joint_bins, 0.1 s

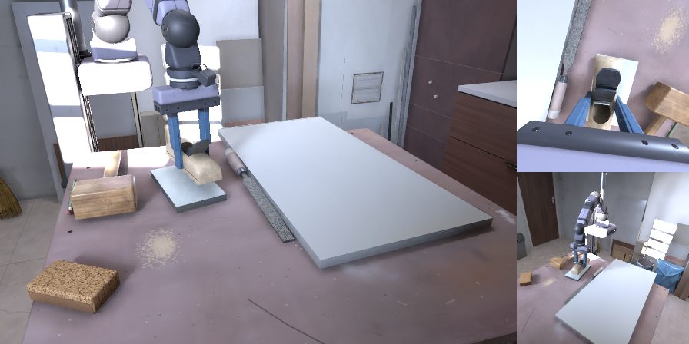R joints 74 48 78 0 54 3, 203 -487 66, 0 1 -100, -97 -24 0, 52. Torso joints 886. Camera 106 -1276 402, 27 86 -43, 95 -31 -1

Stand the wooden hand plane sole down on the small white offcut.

129 132 126 129 126 127 73 128
